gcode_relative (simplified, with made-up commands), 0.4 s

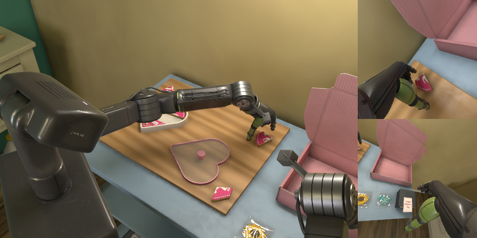R 480 -289 288, 1 1 -100, 100 0 1, 96, tips 15 -12 123, 21 106 124, 4 106 125, -13 107 122, -28 104 102. L 706 176 55, -2 1 -100, -100 -3 2, 63, tips 15 6 124, 15 -100 126, 6 -44 74, -10 -40 66, -21 -39 59. Base. Camera 46 -480 903, 34 67 -66, 88 -47 -1

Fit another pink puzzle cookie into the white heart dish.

T1 G91 G1 X-0.3 Y0.1 Z0.1
T2 G91 G1 X6.7 Y-5.6 Z-5.2 A-0.1 B-0.4 C-1.2 S62.4
